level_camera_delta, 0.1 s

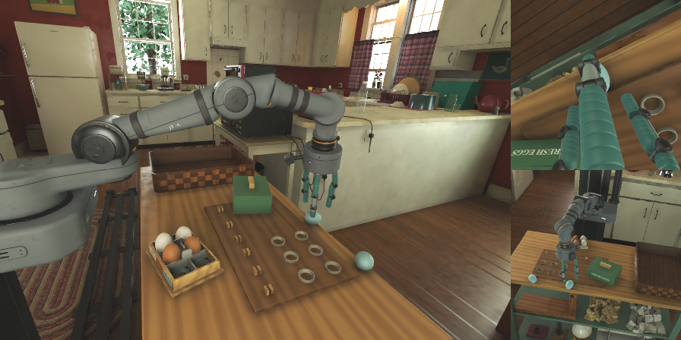R 200 362 687, 6 98 18, 61 11 -78, 67. Base. Camera 434, 1 35 94, 100 -4 0

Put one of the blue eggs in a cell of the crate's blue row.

R501515502500499500489
